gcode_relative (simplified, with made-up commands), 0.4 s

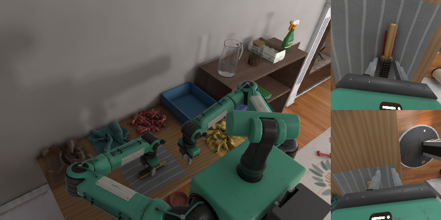R 416 -111 80, 1 1 -100, -100 5 0, 31. L 512 49 24, 0 0 -100, -100 5 0, 48. Base. Camera -157 535 1158, 57 -49 -66, -62 -78 4

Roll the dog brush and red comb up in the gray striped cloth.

T1 G91 G1 X-2.2 Y16.8 Z-8.4
T2 G91 G1 X-0.5 Y0.5 Z35.3
